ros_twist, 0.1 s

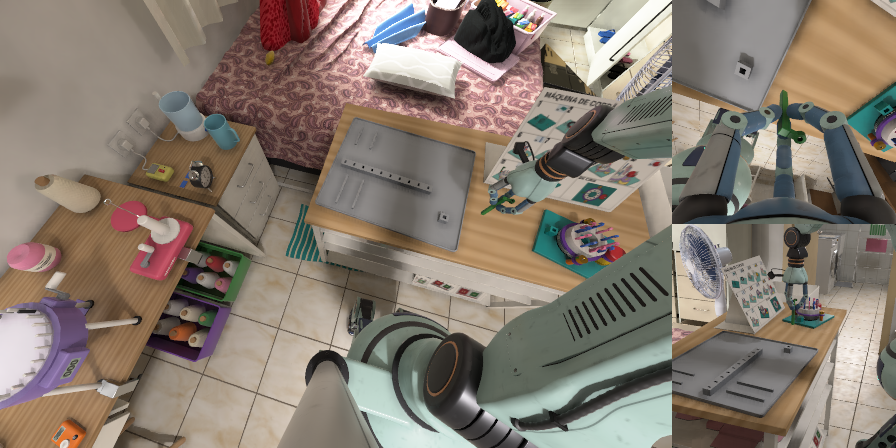R 409 -132 158, 0 1 -100, -14 -99 -1, 8, tips 0 -11 146, 11 6 146, -10 6 146. Base. Camera 26 225 704, 35 10 -93, 26 -96 0

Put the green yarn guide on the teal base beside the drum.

twist: {linear: {x: 0.032, y: -0.263, z: 0.012}, angular: {x: -0.02, y: -0.01, z: -0.20}}
gripper: {position: 0.000}
thumb: {thumb_x: 0.000, thumb_y: 0.000, thumb_z: 0.000}
index: {index_x: 0.000, index_y: 0.000, index_z: 0.000}
middle: {middle_x: 0.000, middle_y: 0.000, middle_z: 0.000}
cmd_vel: {linear: {x: 0.000, y: 0.000}, angular: {z: 0.00}}
